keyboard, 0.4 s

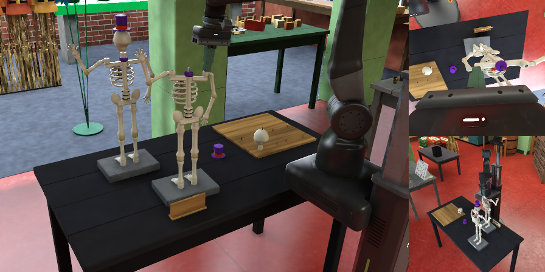R 18 369 1239, -12 99 -7, -87 -14 -47, 0. Base. Camera 814, 1 44 90, 100 -3 0

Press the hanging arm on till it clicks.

> f11 s1
